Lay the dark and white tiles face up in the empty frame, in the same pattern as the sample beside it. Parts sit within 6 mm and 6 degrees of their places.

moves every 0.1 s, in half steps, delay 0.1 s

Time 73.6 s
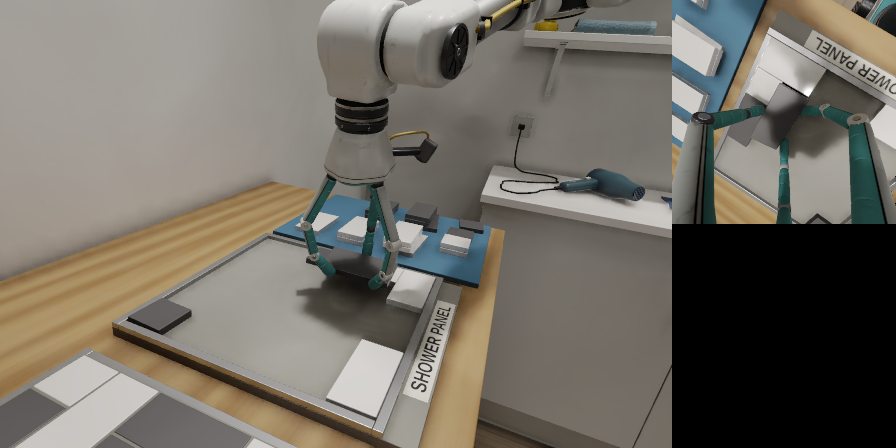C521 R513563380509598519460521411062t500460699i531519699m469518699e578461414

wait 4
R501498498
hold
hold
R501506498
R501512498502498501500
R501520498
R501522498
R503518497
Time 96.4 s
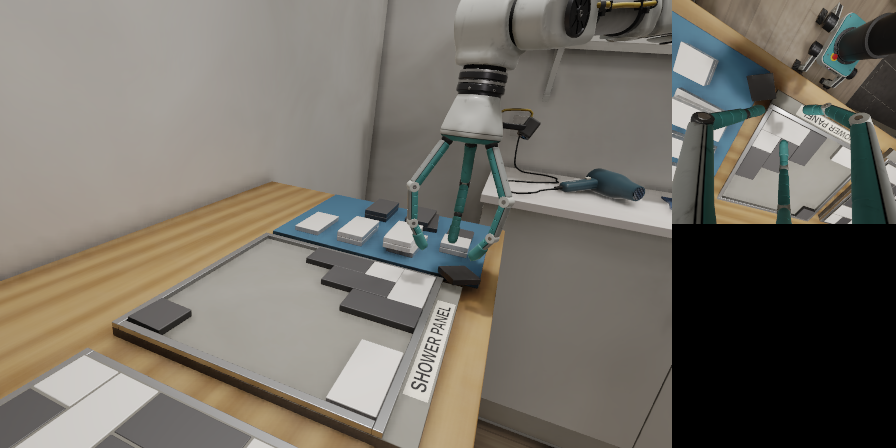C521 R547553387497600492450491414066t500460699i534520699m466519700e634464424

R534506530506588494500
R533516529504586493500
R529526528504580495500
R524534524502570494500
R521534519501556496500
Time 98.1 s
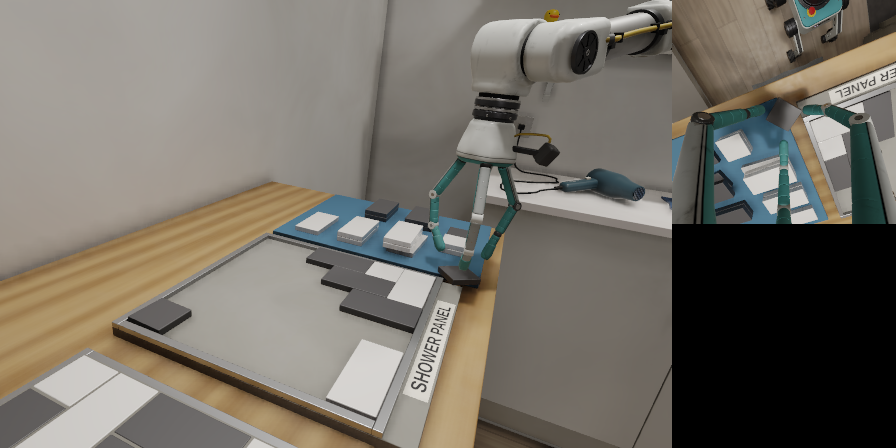C521 R555563396499600497403498476066t500460699i534520699m466519700e641466423

R497542497
R499536496
R501526496
hold
R501506496
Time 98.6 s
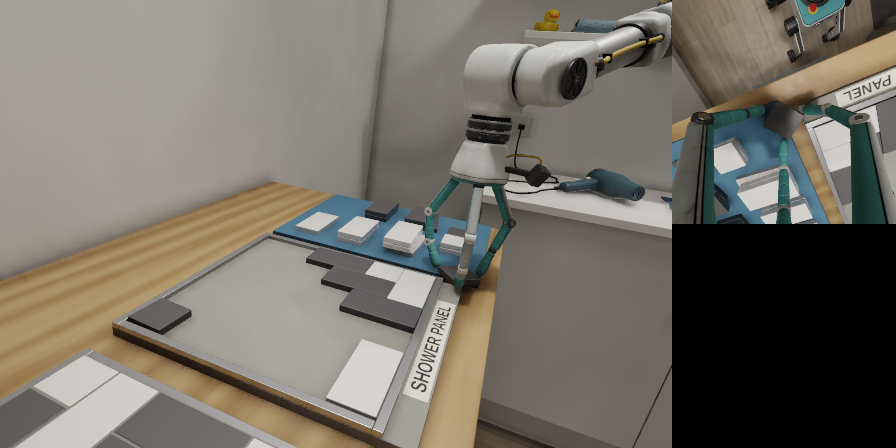C521 R555569396499600497403499477066t500460699i534520699m466519700e639467423

hold
Rt500502500i498499500m503499500
Rt500505500i496498500m505498500
hold
Rt500505500i496498500m505497500
Rt500505500i496498500m504498500
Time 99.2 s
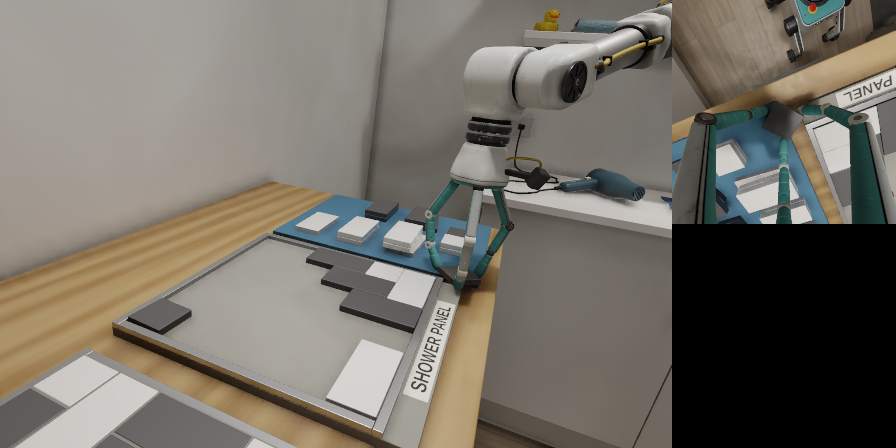C521 R555569395499600497403498477058t500466699i533519699m470517700e638467423

Ri496498500m503498500
Rt500500501
Rt500499500m501500500
Rt500504499i495497499m505497499
R503500499500500500500t500507498i492496498m508495498
hold
Ri492496499
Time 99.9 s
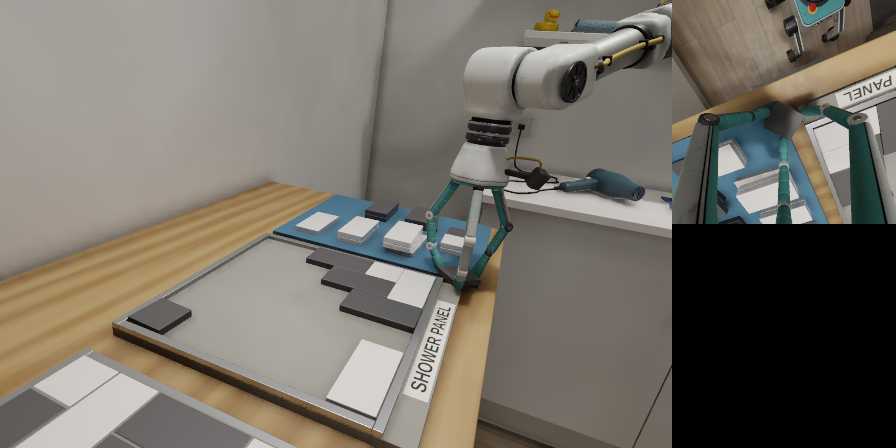C521 R555570396499600497403498477052t500470699i531518699m473516699e639467423

hold
R501498498i493496499
Rm507496499
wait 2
R499486496500496500500
R497470491500490500500
R489452482499474502500
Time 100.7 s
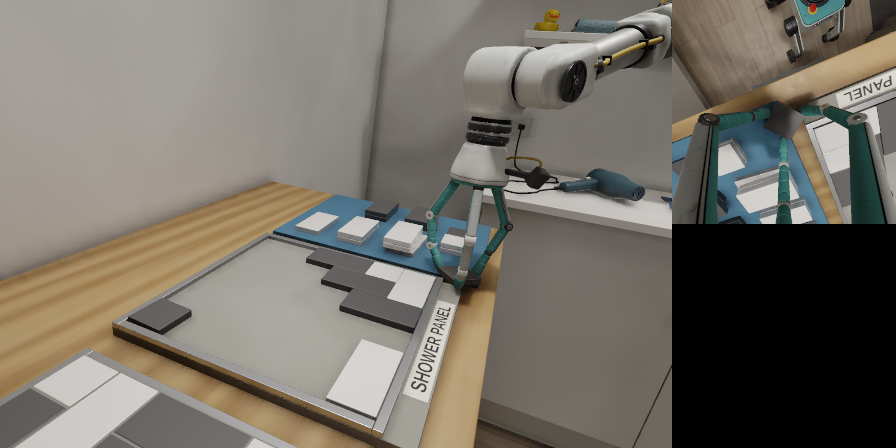C521 R555568396499600497403498475052t500470699i531518699m473515700e639467423

R482442471499460504500i492496499m508497498
R474442462498444506500
R469450454498432506500
R465464451498424506500e465492505
R464478449496420505500e458492505
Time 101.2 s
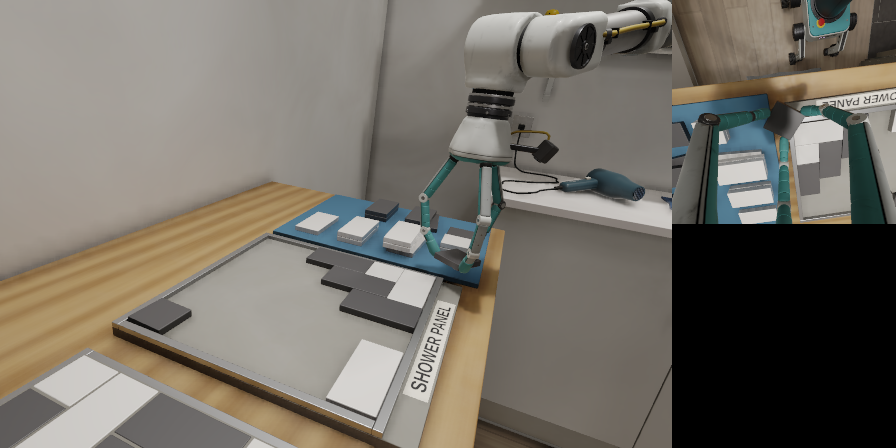C521 R550559389497600495418495443052t500470699i531517699m473516699e635466424

R464488449496418505500e456494505
R462494448494418504500e452494506
R462496448494418504500
R462496450494418504500i492498498
R462496450492418504500
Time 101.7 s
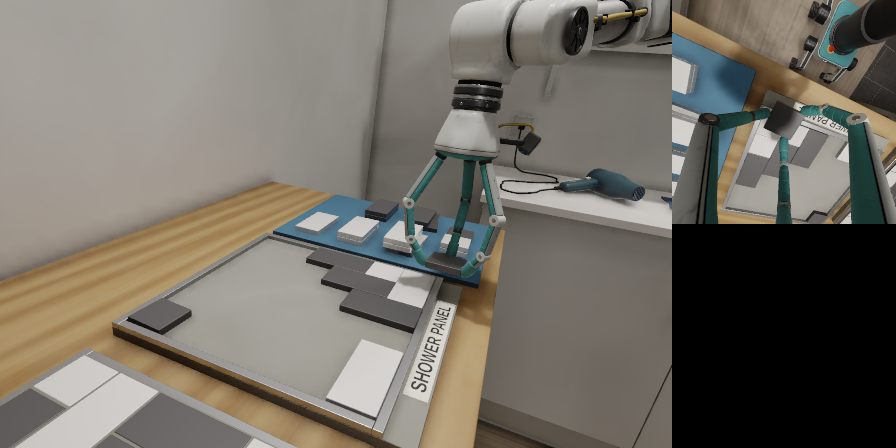C521 R542558379498600490460491409052t500470699i531518699m473516699e624465425

R462498448492418504500
R462498448492418504500
R462498448491418501500
R460496447491418501500
R460498447492418499500e416496486
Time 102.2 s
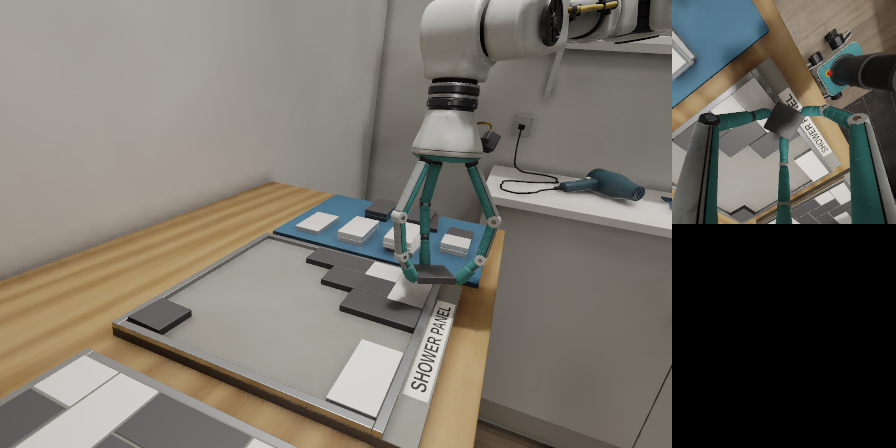C521 R535558370503599485513485402052t500470699i531518699m473516699e610465424

R460498447492418499500e415492483
R460498447494418498500e414494481
R460500447494418498500e411500476
R461502445495420496500e407502470
R462508448495422496500
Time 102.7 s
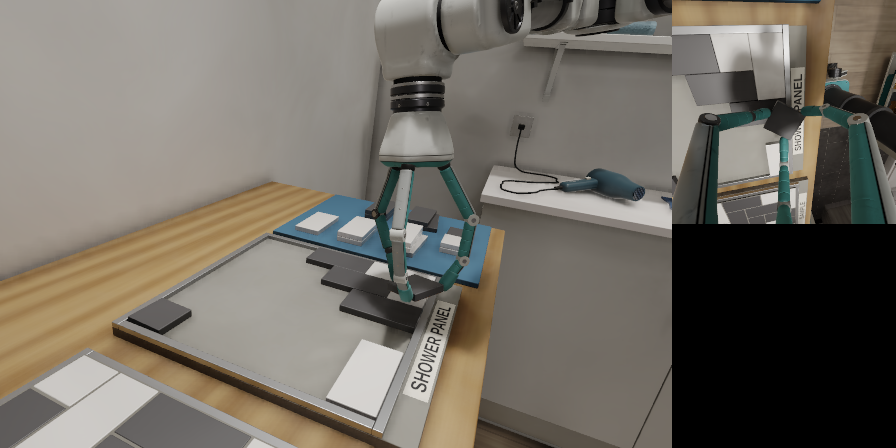C521 R528558360513598485562480424052t500470699i531518699m473516699e592464420

R464512449495426496500
R470516457495436496500
R476516463497448497500
R483514474499462497500
R489508482498476499500
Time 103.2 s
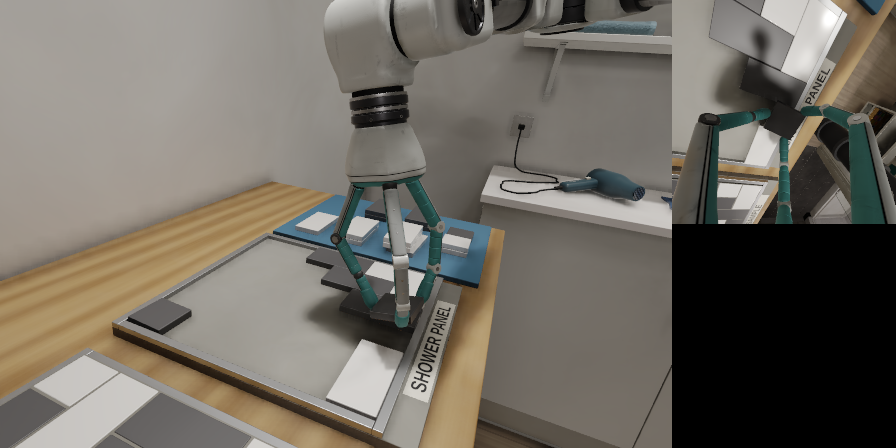C521 R522561353521597490586476456052t500470699i531518699m473516699e578466413

R495504490t500503500i492497499m509498498
R498500493500494500500
hold
hold
R501498498
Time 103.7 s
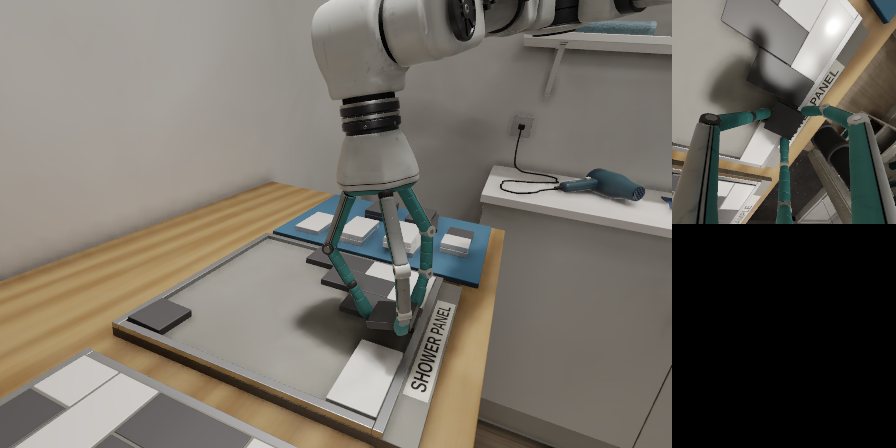C521 R521562352522597491589476461052t500470699i531518699m473516699e575467412

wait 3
R499500497
R499502497499500502500
R499506497
R498512499
R501516498
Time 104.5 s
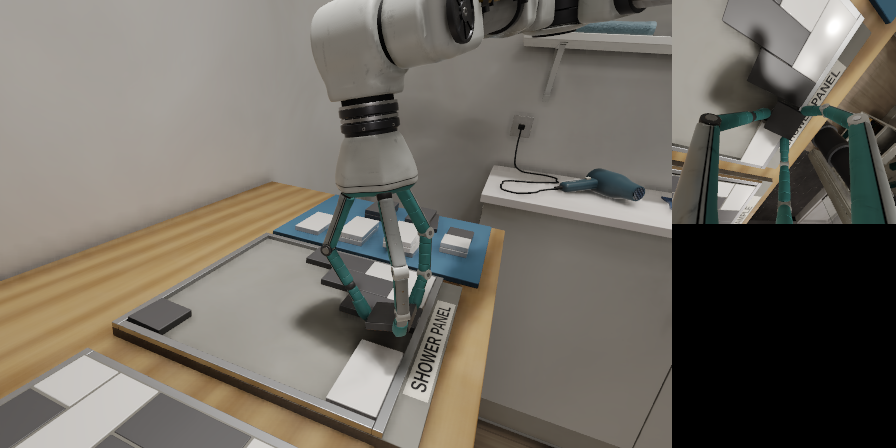C521 R521563352522597490589476461052t500470699i531518699m473516699e576467412

R501518498
R501518496
R501514496
R501510498
R501506498t500502499i493498499m506497498
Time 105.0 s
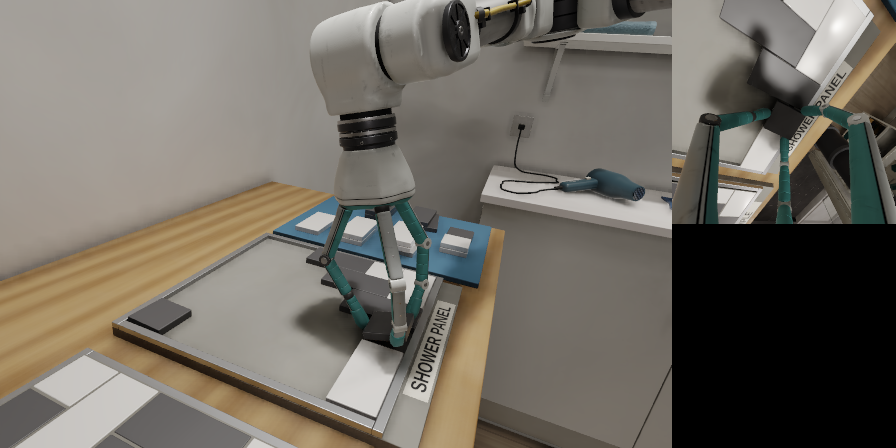C521 R521566352522597490589476461052t500470699i531518699m473516699e575469412

Rt500501500i498499500m502499500
Rt500499500i501500500m499500500
Rt500499500i501501500m499501500
Rt500498500i502501500m499501500
Rt500497500i502502500m498502500
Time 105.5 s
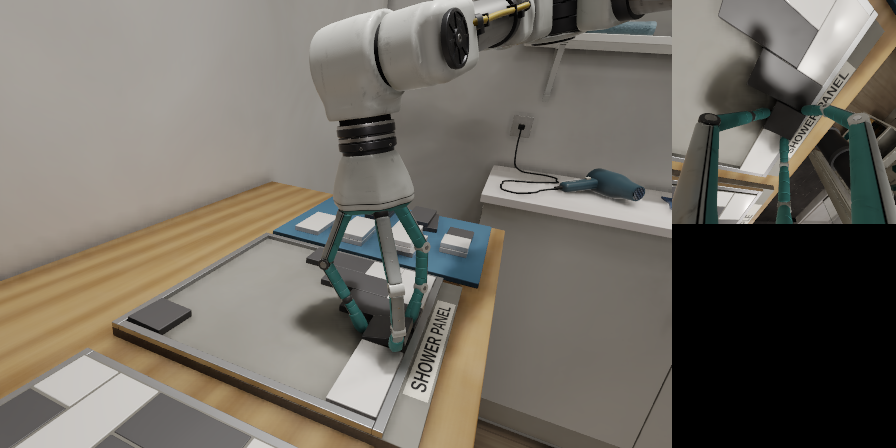C521 R521567352521597490589477461055t500469699i533519699m472517699e575470412

Rt500493500i504502500m495503500
Ri502501500m496502500
Ri500499500m497501500
Rt500497500i498499500
Rt500497501i498499500
Rt500497501
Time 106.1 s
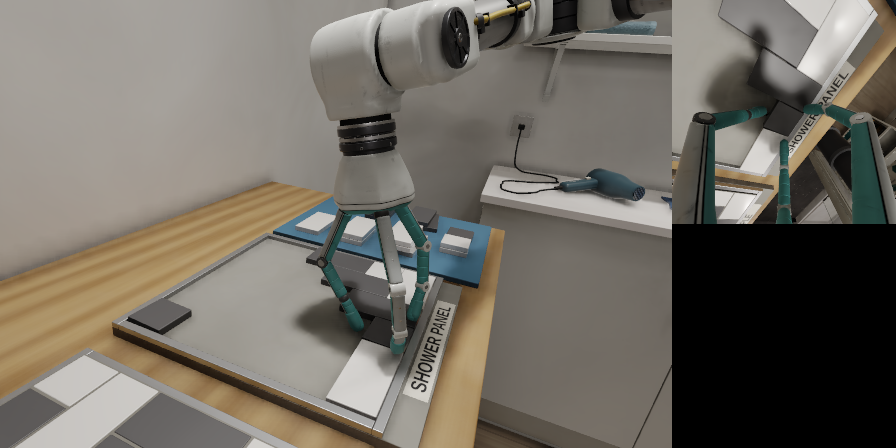C521 R521567352521597490589477461063t500463699i534520699m467519699e575469412

Rt500497501
Rt500496501
R501500498498500499500
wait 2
Rt500496500
R501498498t500493500i501501500m498501500
